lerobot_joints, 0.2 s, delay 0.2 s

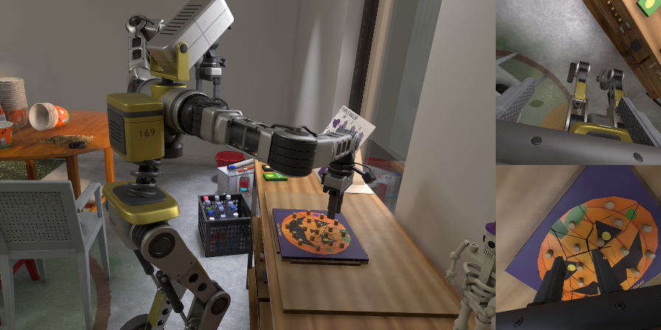R joints 84 93 -91 114 -93 84 91, 327 -440 94, 0 0 -100, -94 -34 0, 36. L joints -16 135 48 126 -42 82 -122, 288 184 310, 0 0 -100, 0 -100 0, 110. Torso joints 382. Base. Camera -435 -988 549, 59 73 -34, 79 -61 6
{"right_j1.pos": 83.9, "right_j2.pos": 93.5, "right_j3.pos": -90.7, "right_j4.pos": 113.7, "right_j5.pos": -92.5, "right_j6.pos": 83.7, "right_j7.pos": 90.7, "right_grip.pos": 32, "left_j1.pos": -16.2, "left_j2.pos": 135.3, "left_j3.pos": 48.0, "left_j4.pos": 125.9, "left_j5.pos": -41.7, "left_j6.pos": 81.7, "left_j7.pos": -121.9, "left_grip.pos": 100, "t1.pos": 382.4, "forward.pos": 0.0, "left.pos": 0.0, "turn_left.pos": 0.0}

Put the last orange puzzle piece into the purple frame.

{"right_j1.pos": 91.7, "right_j2.pos": 95.3, "right_j3.pos": -81.5, "right_j4.pos": 112.3, "right_j5.pos": -86.4, "right_j6.pos": 99.5, "right_j7.pos": 87.6, "right_grip.pos": 33, "left_j1.pos": -16.0, "left_j2.pos": 135.4, "left_j3.pos": 48.2, "left_j4.pos": 125.5, "left_j5.pos": -41.4, "left_j6.pos": 82.1, "left_j7.pos": -122.1, "left_grip.pos": 100, "t1.pos": 379.6, "forward.pos": 0.0, "left.pos": 0.0, "turn_left.pos": 0.0}
